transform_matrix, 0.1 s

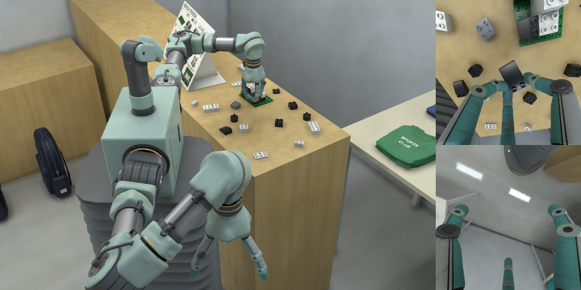R 277 -441 1246, 0 0 -100, 89 46 0, 142, tips 0 -82 147, 71 41 147, -71 41 147. L 331 558 1037, 1 -1 -100, 63 78 0, 18, tips 0 37 146, 5 -5 144, -5 -5 145. Base. Camera 328 -1118 2048, -7 80 -59, 100 5 -5
right matrix: -0.463 0.886 0.002 0.277 0.886 0.463 0.003 -0.441 0.002 0.003 -1.000 1.246; gripper: 0.142; thumb: 0.000 -0.082 0.147; index: 0.071 0.041 0.147; middle: -0.071 0.041 0.147
left matrix: -0.776 0.631 0.007 0.331 0.631 0.776 -0.005 0.558 -0.009 0.000 -1.000 1.037; gripper: 0.018; thumb: 0.000 0.037 0.146; index: 0.005 -0.005 0.144; middle: -0.005 -0.005 0.145
base: 0.000 0.000 0.000

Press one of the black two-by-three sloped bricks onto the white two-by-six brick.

right matrix: -0.463 0.886 0.001 0.277 0.886 0.463 0.004 -0.441 0.003 0.003 -1.000 1.246
left matrix: -0.688 0.726 -0.001 0.321 0.726 0.688 0.001 0.628 0.001 0.001 -1.000 1.045; gripper: 0.021; thumb: 0.000 0.013 0.138; index: -0.018 0.010 0.125; middle: 0.018 0.011 0.125
